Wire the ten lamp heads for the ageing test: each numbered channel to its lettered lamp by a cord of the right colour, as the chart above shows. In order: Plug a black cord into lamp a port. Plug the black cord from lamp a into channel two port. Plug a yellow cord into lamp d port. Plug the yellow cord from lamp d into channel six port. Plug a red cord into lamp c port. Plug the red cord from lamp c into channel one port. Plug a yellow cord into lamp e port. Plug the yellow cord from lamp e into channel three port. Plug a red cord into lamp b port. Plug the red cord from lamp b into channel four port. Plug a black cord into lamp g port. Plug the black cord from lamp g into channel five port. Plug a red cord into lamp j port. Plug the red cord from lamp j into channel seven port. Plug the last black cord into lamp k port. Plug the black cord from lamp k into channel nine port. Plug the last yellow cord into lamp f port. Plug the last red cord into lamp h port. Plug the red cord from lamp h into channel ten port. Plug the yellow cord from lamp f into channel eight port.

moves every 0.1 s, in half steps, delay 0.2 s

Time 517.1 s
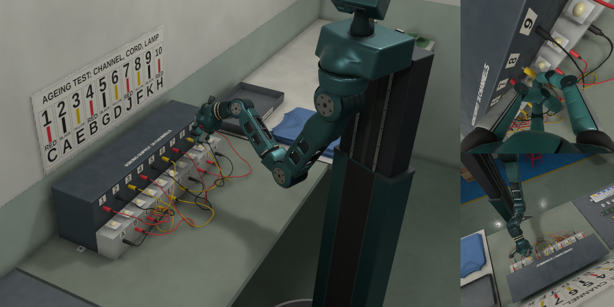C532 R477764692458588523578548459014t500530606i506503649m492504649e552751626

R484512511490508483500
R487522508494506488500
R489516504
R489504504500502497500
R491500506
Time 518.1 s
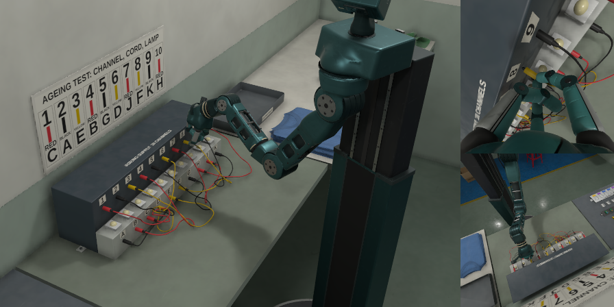C532 R473768695470594519580535452014t500530606i506503649m492504649e545746631

R497500500508498513500
R501500498515498526500
R504500498522500537500
R505500496526500545500
R505500496526498545500
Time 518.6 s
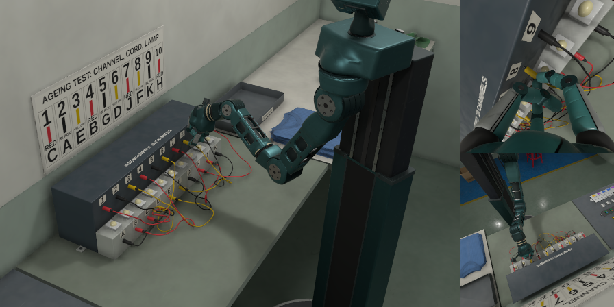C532 R473768695460588524576547455014t500530606i506504649m492504649e548749628

R504500498524500541500
R499500504517502528500
R492502507508502513500
R483500510504500505500
R477500510
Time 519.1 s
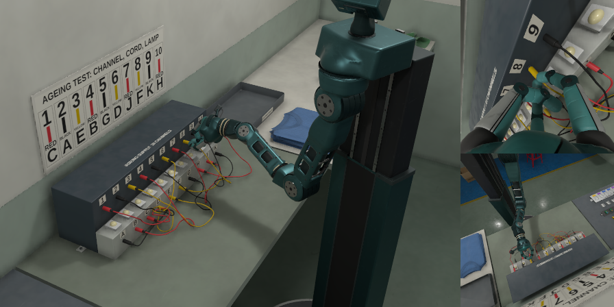C532 R473767695436566539556575466015t500530606i507504649m492505649e560756616

R478500509
hold
R497500500
R505500496
R505502496t500499498
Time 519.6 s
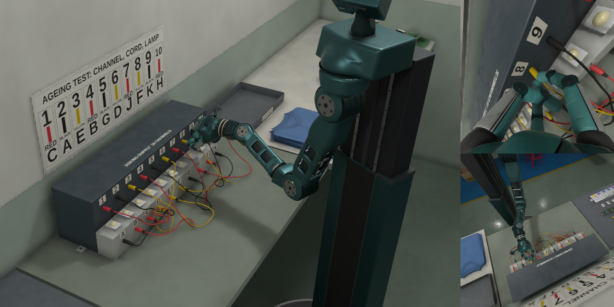C532 R472768695435565540556576467015t500530606i507504649m491505649e560756617

R505500496
hold
hold
Ri507504500m495503499
Rt500500501i508505499m492505499
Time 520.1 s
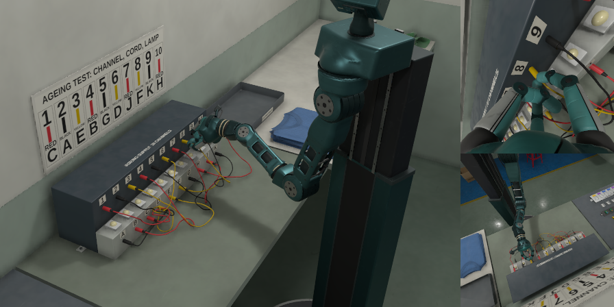C532 R472768695435564540555577467014t500529604i507504649m492505649e560756616

hold
Rt500501502i510506502m491505501
Ri504502503m497502503
Ri501501503m500500503
Rt500500498i498499502m503498502
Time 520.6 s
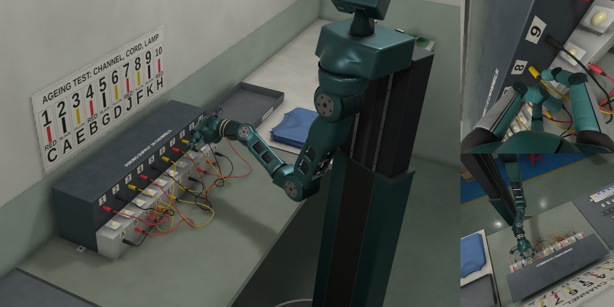C532 R473767695435564540555577467029t500529606i517510649m483510648e561756616

Rt500499498m502499502
Ri499499501
hold
hold
R504482498t500469541
R509458494t500453546i505503500m495503500
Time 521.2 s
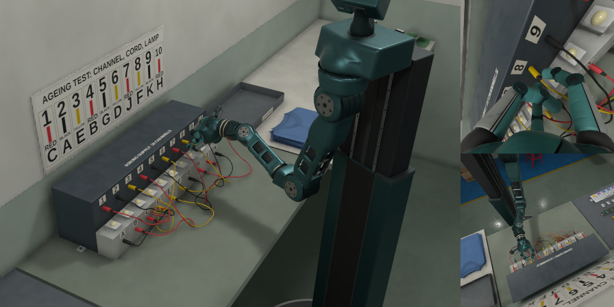C532 R473768695435564540555576467027t500529604i516509652m484509652e561756616

R530434483t500447538i510506500m490506500
R556420469t500461513i514508500m486508500
R580416457t500473504i516509500m484509500
R592420451t500479501i516509500m484509500
R595430451t500481500i516509500m484509500
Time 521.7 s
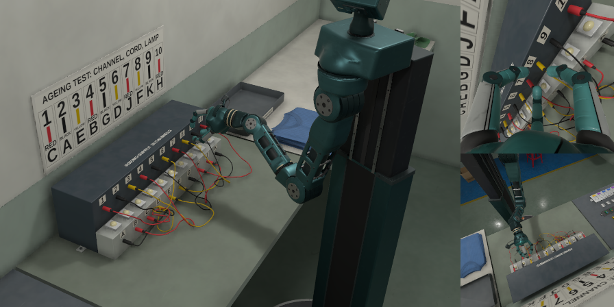C532 R480753691435564540555577467044t500471652i526515653m473515652e563757614

R588438453t500482500i516509500m484509500
R568452463t500482500i517510500m484509500
R546468475t500482500i517510500m484509500
R525484486t500482500i516509500m484509500
Rt500481500i516509500m484509500
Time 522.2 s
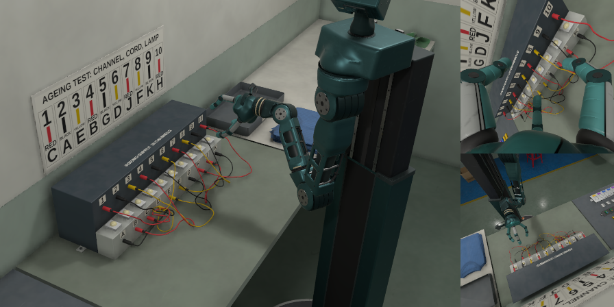C532 R501738679435564540555577467101t500440653i551529653m449529653e570759607

Rt500484499i514508499m485509499
hold
Rm495503500
Rt500499500
hold
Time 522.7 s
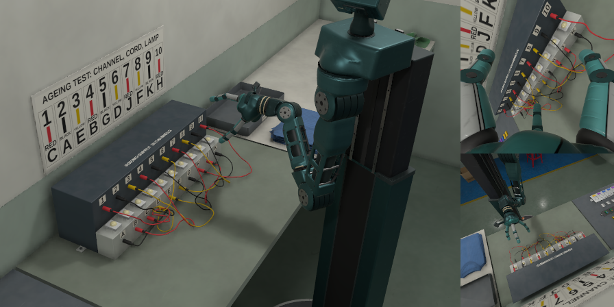C532 R503736678435564540555576467148t500416652i572542652m427542652e571759607

hold
hold
hold
hold
hold
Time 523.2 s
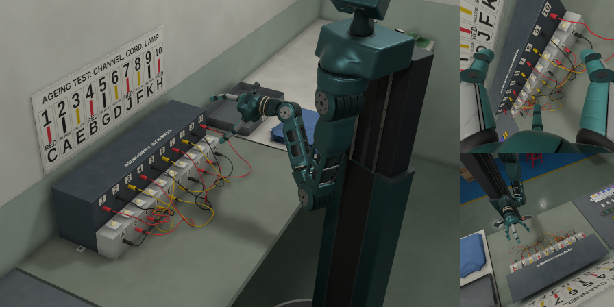C532 R503736678435564540556576467148t500416652i572542652m426542653e571759607

hold
hold
hold
hold
hold
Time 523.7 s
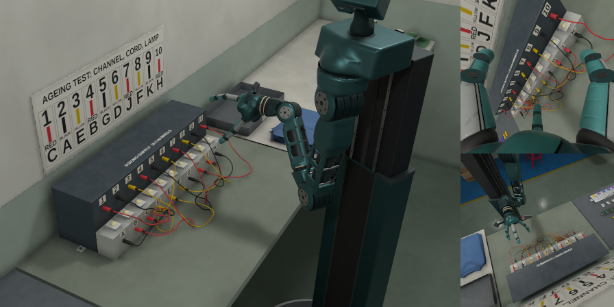C532 R503736678435564540555576467148t500416652i572542652m426542653e571759607

done
